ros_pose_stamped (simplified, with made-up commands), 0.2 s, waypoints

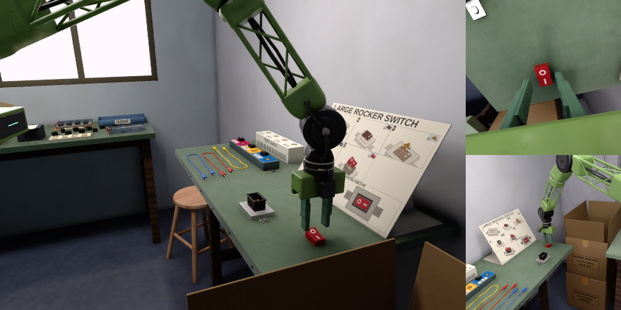R 983 -225 37, 0 0 -100, 98 18 0, 42. Base. Camera 717 -850 422, 12 95 -30, 99 -13 -2
pose: {position: {x: 0.9834, y: -0.2249, z: 0.0372}, orientation: {x: -0.639, y: -0.769, z: 0.001, w: 0.001}}
gripper: {position: 0.0425}
base: {forward: 0.0000, left: 0.0000, turn_left: 0.000}

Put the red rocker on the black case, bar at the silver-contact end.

pose: {position: {x: 0.9837, y: -0.2255, z: 0.0352}, orientation: {x: -0.641, y: -0.767, z: 0.001, w: 0.001}}
base: {forward: 0.0001, left: 0.0000, turn_left: 0.000}
